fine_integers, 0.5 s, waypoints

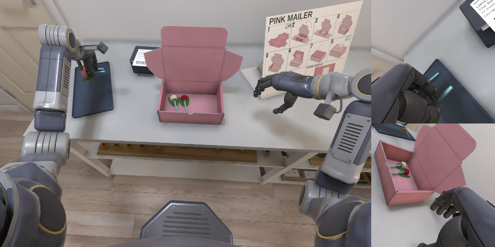R 458 -233 148, 15 14 -98, 69 70 21, 62, tips 15 9 124, 21 86 125, 4 85 125, -13 86 122, -27 88 109. L 636 411 85, -3 15 -99, -99 -17 1, 3, tips 16 -36 124, 21 -55 126, 4 -53 125, -13 -56 122, -28 -50 109. Base. Camera 103 4 564, 53 3 -85, 5 -100 0
45780,-23326,14818,11573,28126,2914,6175,1505,863,12422,2086,8553,12495,381,8524,12499,-1276,8557,12167,-2736,8790,10915,63614,41140,8465,-23233,19646,1839,312,1563,-3574,12403,2100,-5479,12580,445,-5294,12457,-1283,-5584,12192,-2754,-5038,10886,0,0,0

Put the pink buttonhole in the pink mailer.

45813,-23345,14798,11550,28099,2949,6202,1576,813,12438,2082,8536,12494,378,8528,12495,-1274,8572,12168,-2748,8715,10917,58761,34441,10144,-19686,23972,766,49,1559,-4663,12108,2065,-4679,12299,372,-5197,12449,-1256,-5396,12116,-2728,-5149,10961,40,-1,-1
